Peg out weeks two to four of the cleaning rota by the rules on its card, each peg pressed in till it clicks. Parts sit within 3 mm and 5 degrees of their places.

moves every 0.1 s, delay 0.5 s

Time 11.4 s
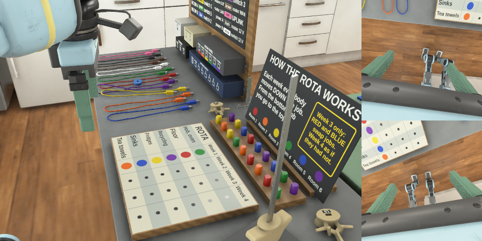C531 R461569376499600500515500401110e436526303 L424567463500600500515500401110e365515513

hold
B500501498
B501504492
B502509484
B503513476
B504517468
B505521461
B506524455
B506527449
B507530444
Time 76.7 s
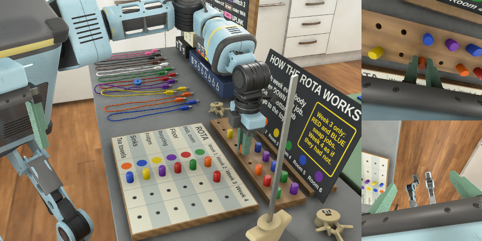C531 R439569340500600501430500429110e366526316 L542633434500600500527500404017e507553499

L465492464
L463498462
L466501464
L470504469
L475506475
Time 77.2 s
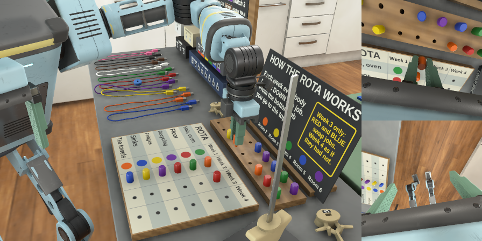C531 R439569340500600501430500429110e366526316 L534620426500600500527500404017e507548497

L483507482e502503484
L489507488
L494506494
L498503497
hold
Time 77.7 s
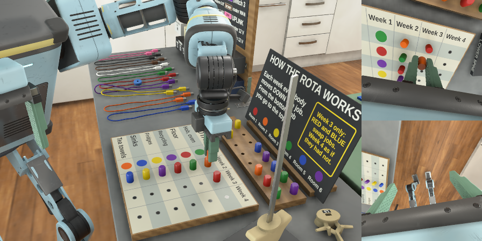C531 R439569340500600501430500429110e366526316 L516620408500600500527500404017e508544483

hold
L500500501
hold
L500505500
L499515500
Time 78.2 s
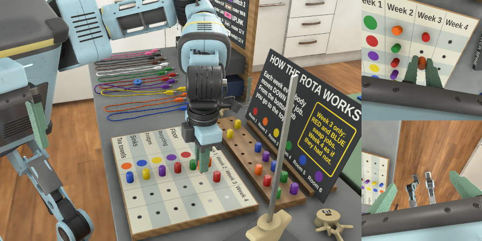C531 R439569340500600501430500429110e366526316 L511623403500600500527500404017e509545477

L499520500
L500517500
L500514500
L500513500
L500514500
L500515501
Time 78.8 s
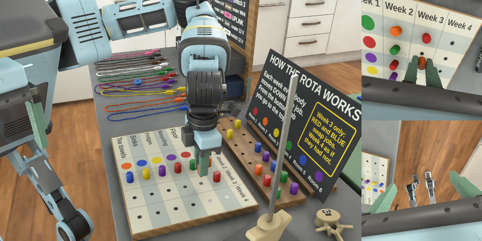C531 R439569340500600501430500429110e366526316 L511627404500600500527500404017e509546477

L500514501
L500514501
L499508501
L500502501
L499499500
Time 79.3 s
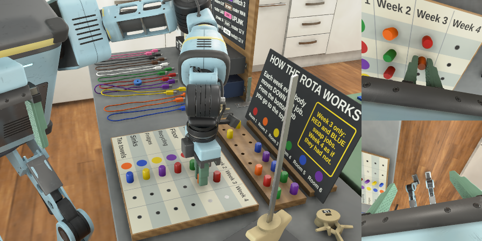C531 R438569340500600501430500429110e366526316 L511634404500600500527500404017e510548475

hold
hold
hold
hold
L500499500500500500514
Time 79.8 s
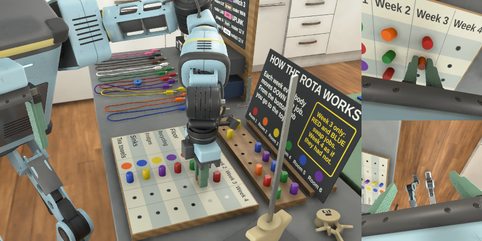C531 R439569340500600501430500429110e366526316 L511635404500600500527500404017e510549475

hold
L500499500
hold
L500497500
L500492501
L502485501
L507480501
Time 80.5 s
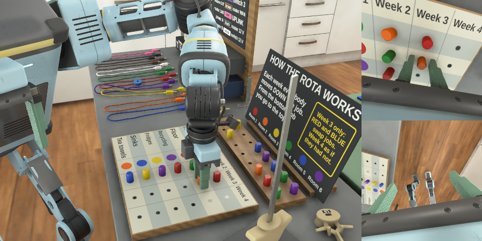C531 R439569340500600501430500429110e366526316 L511634404500600500527500404031e510549475

L518480500
L532483502
L544489503e501505501
L553495503
L556500504
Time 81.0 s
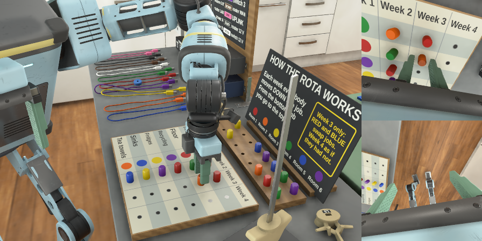C531 R439569340500600501430500429110e366526316 L512630404500600500527500404031e509547476

L557500504500500500500
L553502504
L547504503
L538505502
L528505501
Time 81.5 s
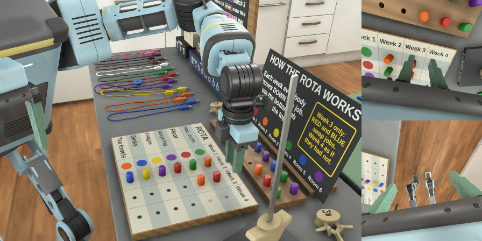C531 R439569340500600501430500429110e366526316 L533623404500600500527500404031e509547476

L519505501
L510505501
L504503500
hold
hold
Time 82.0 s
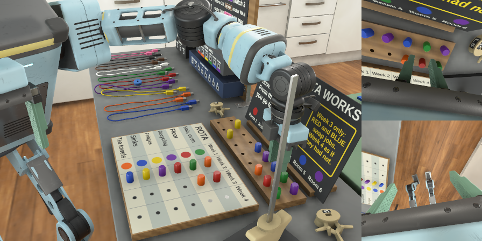C531 R439569340500600501430500429110e366526316 L558625405499600499527500404031e510554465

L500501500
hold
L500503500
L501508499
L501515499
L500518500
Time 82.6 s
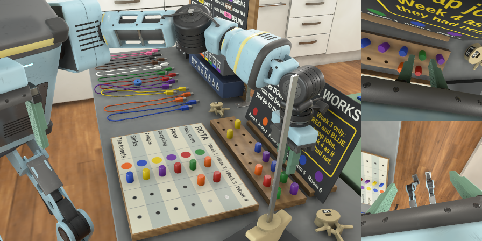C531 R439569340500600501430500429110e366526316 L562626406500600499527499404031e509557460

L500516500
L500511500
L500507499
hold
hold
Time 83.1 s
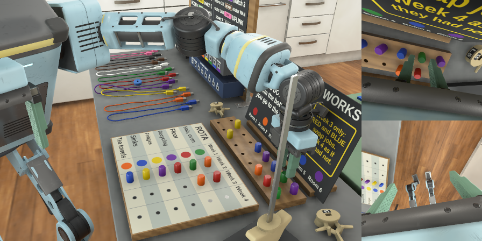C531 R439569340500600501430500429110e366526316 L562630405500600499527500404031e509559459

hold
L500500501501500500470
hold
L500500500
hold
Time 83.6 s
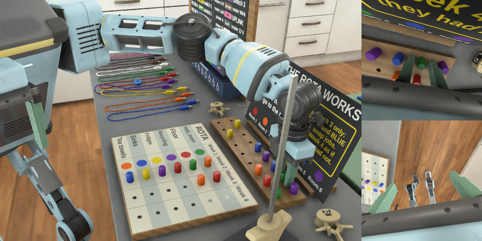C531 R439569340500600501430500429110e366526316 L562635405500600499527499404031e509562458

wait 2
L500497500
L500492500
L499484500
L496477500
L487474499
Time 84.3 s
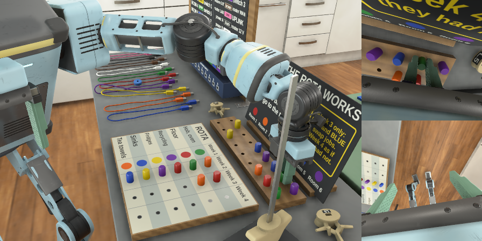C531 R439569340500600501430500429110e366526316 L562635405500600500527500404017e509562458

L474473497
L461478496
L451486495
L444494494499499501500e499488526
L442498494
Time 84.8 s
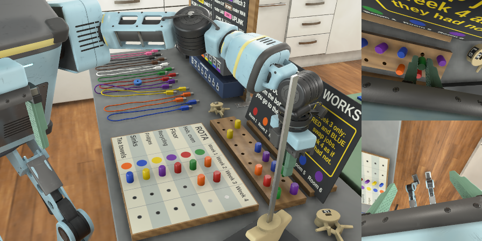C531 R439569340500600501430500429110e366526316 L561628405500600500527500404017e509558460

L442500494
L442501494
L446503494
L453504495
L463505496
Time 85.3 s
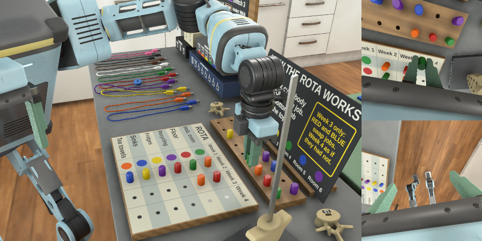C531 R439569340500600501430500429110e366526316 L537619404500600499527499404017e509547473

L472507497e500501495
L482507498e501504497
L490506499
L497503499
L499502500
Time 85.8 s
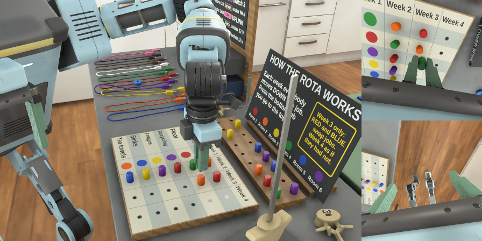C531 R439569340500600501430500429110e366526316 L508621402500600500527500404017e508542476

hold
hold
hold
L500510500
L500519500
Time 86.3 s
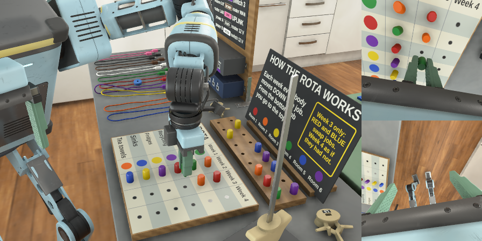C531 R439569340500600501430500429110e366526316 L502623401499600500528500404017e508543474

L500520500
L501515500
L500514500
L500513500
L500513500
L500515500
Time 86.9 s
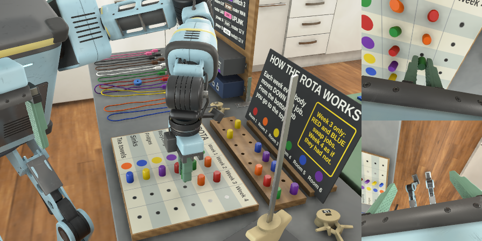C531 R439569340500600501430500429110e366526316 L501629401499600500527500404017e509545473

L501515500
hold
L501506501
L501500501
L500499500
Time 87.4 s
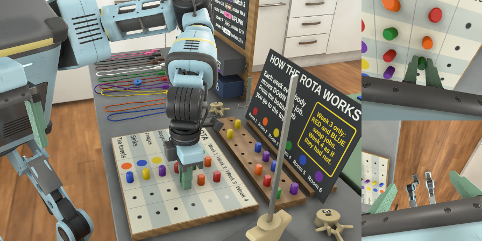C531 R438569340500600501430500429110e366526316 L501634401500600500528500404017e509547471

hold
hold
hold
L501499500500500499514
hold
hold
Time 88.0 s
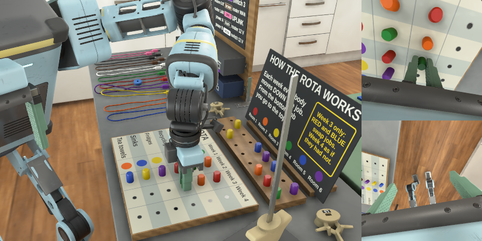C531 R439569340500600501430500429110e366526316 L501635401499600500527500404017e509547471

hold
L499499500
L499495500
L501489501
L504483503e499495508
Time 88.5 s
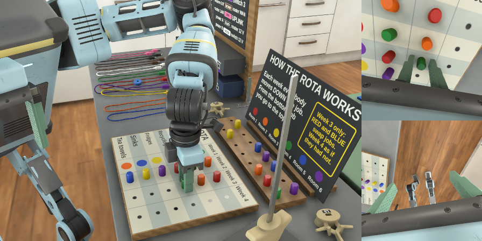C531 R439569340500600501430500429110e366526316 L502634401500600500527500404031e509547471

L509479506e499495513
L520481515e499496522
L531485522e499500527
L539492529
L544497533
L546499534
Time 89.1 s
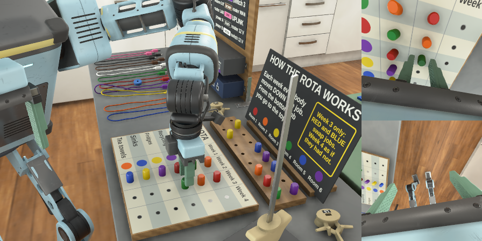C531 R439569340500600501430500429110e366526316 L503629402500600500527500404031e509545473

L546501535
L546501534
L544501533501500500500e498510515
L540503530e499508509
L534505526e500508505
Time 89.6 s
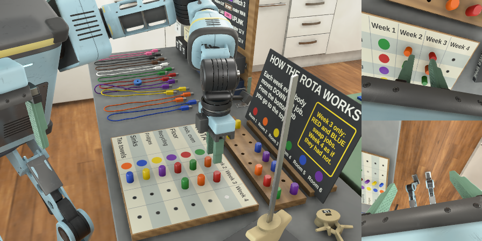C531 R439569340500600501430500429110e366526316 L522623415500600499527499404031e508546487

L526505519500500500500e500505502
L519505514
L511504507
L505504503
hold
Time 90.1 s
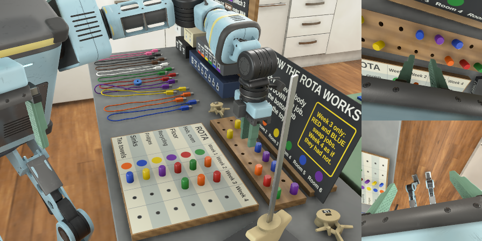C531 R439569340500600501430500429110e366526316 L546624432500600500527500404031e507550496

L501501500
hold
hold
L499505500
L499511500
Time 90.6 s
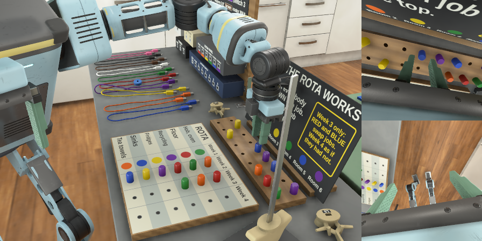C531 R439569340500600501430500429110e366526316 L553626437499600500527500404031e508552496

L500516500
L500518500
L500514500
L500509501
hold
L500501500
hold
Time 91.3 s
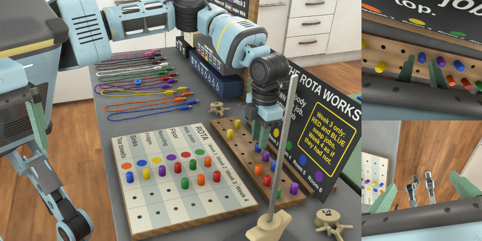C531 R439569340500600501430500429110e366526316 L553631437500600500527500404031e508553496

hold
L500500500500500500470
hold
hold
hold
L500499500
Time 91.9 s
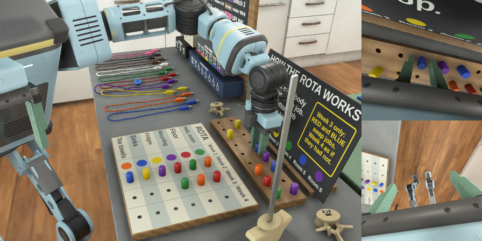C531 R439569340500600501430500429110e366526316 L553635437500600500527500404031e508554495

L500495500
L500489500
L498481499
L494475496
L484473489
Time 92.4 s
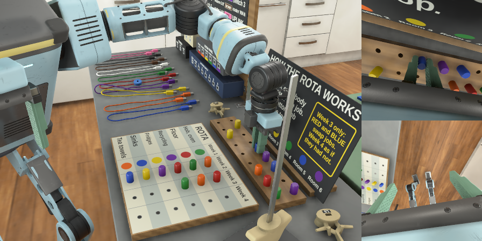C531 R439569340500600501430500429110e366526316 L553635437500600500527500404017e508554495

L473474482
L463481475
L456490470e500494496
L453496468
L453499468
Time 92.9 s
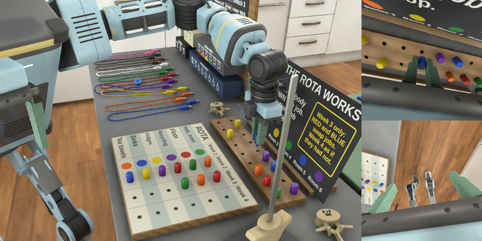C531 R439569340500600501430500429110e366526316 L552626436500600500527500404017e508552496

L452500467
L451500467
L452500468e503495474
L454501469499501500500e502495471
L458504472e501495471
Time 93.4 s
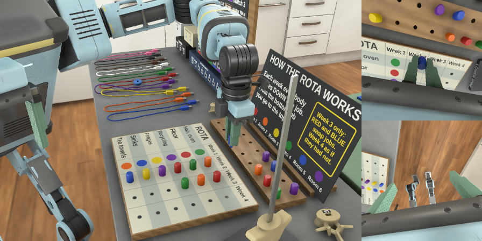C531 R439569340500600501430500429110e366526316 L529619422500600500527500404017e507547495

L464505476
L473506482
L481507487
L490507493
L496505497
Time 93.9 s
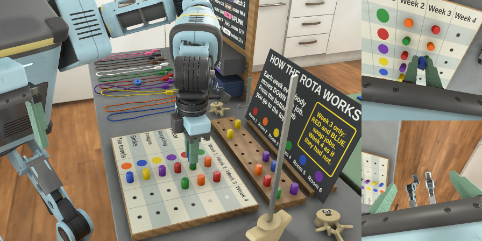C531 R439569340500600501430500429110e366526316 L503620405500600500527500404017e508542481

hold
hold
hold
L500509500
L500518500
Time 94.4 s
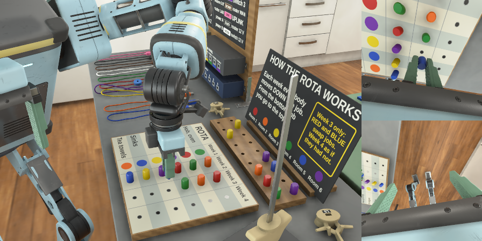C531 R439569340500600501430500429110e366526316 L492623398500600500527500404017e508541470

L499520500
L500516500
L500514501
L500514500
L500513500
L500514500
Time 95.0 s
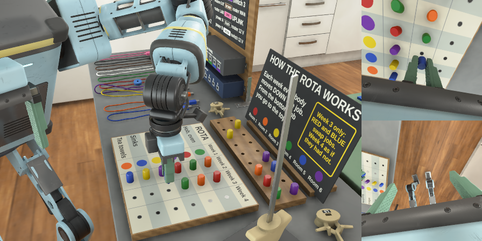C531 R439569340500600501430500429110e366526316 L491627398500600500527500404017e508543468

L500514500
hold
L500505500
L500500500
L500498500e501503503
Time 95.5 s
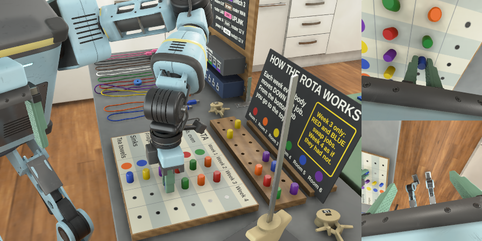C531 R438569340500600501430500429110e366526316 L491634398500600500527500404017e508545466

Le501503503
hold
hold
L500500500
hold
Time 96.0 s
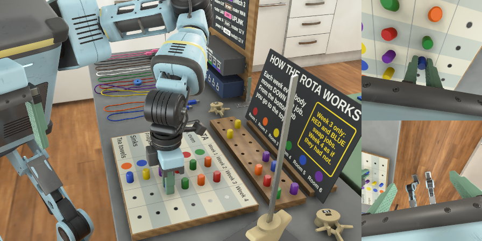C531 R439569340500600501430500429110e366526316 L491635398500600500527500404017e508546466

hold
hold
L500500500500500500514
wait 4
L500495500
L500488500
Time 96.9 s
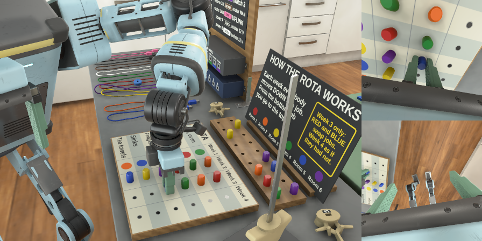C531 R439569340500600501430500429110e366526316 L491635398500600500527500404019e509547466

L504481502
L511478506
L524480512
L537486517
L548493523e501507528
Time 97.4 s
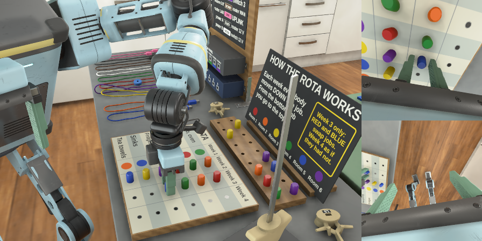C531 R439569340500600501430500429110e366526316 L491633398500600500527500404031e509546467

L554497526
L557500527
L558500527
L556501527
L557501527
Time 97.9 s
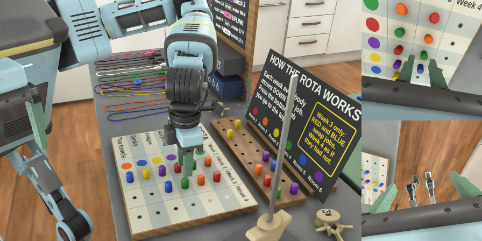C531 R439569340500600501430500429110e366526316 L504623404500600499526499404031e508543475

L551502524501500500500e502511501
L545504521
L534505516
L525505512
L515505507
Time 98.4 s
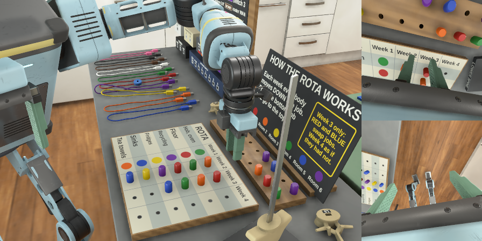C531 R439569340500600501430500429110e366526316 L535623417499600499527499404031e509547487

L508505503
L503503501
hold
hold
L500506499
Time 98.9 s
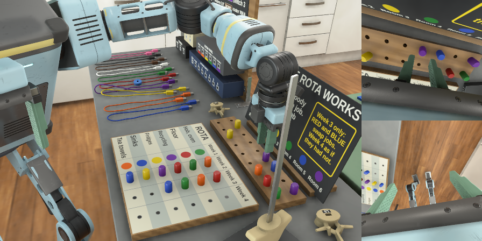C531 R439569340500600501430500429110e366526316 L555625426499600500527500404031e509551486

L500512499
L500516500
L500517500
L499515500
L500509500
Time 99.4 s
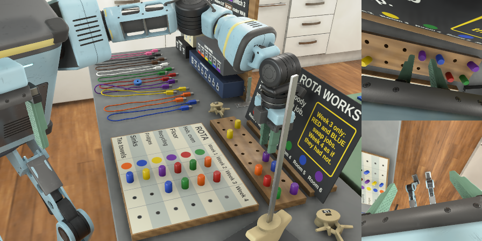C531 R439569340500600501430500429110e366526316 L557627427500600500527500404031e510552485

L500504500
hold
hold
hold
L500500500500500500470
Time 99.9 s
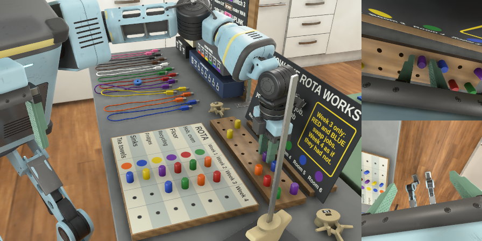C531 R439569340500600501430500429110e366526316 L556635427499600500527500404031e510555484

hold
hold
hold
L500497500
L500491500
L498483499
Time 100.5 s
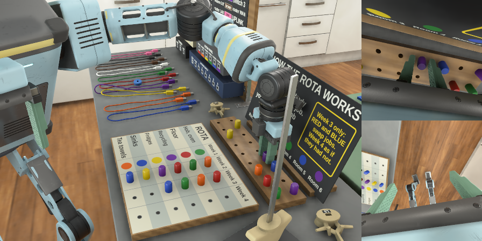C531 R439569340500600501430500429110e366526316 L556635427500600500527500404021e510556483

L495476498
L486473493
L473473487
L460478482500500500500
L450488478
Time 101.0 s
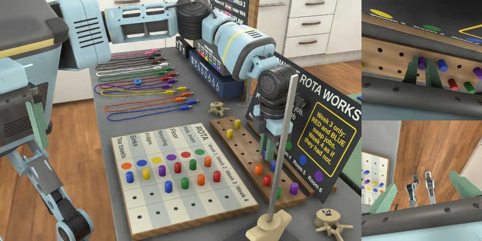C531 R439569340500600501430500429110e366526316 L556633427500600500527500404017e510555484

L444496475e499494499
L443499474e500495493
L443500474e500492488
L443499474e500491484
L443499474e500491478
